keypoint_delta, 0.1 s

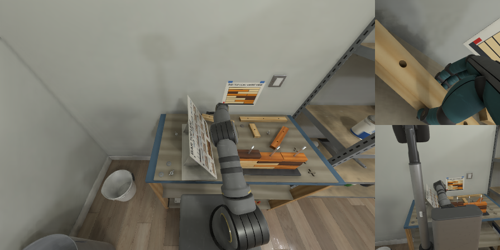R 221 648 665, 0 100 0, 33 0 94, 35, tips 13 15 104, 18 62 105, 3 62 105. Base. Head 0 47. Camera 713, 0 73 68, 100 0 0

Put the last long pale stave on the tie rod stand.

R505488497506499514496499487t501521495i499485496m500492498 B500500500
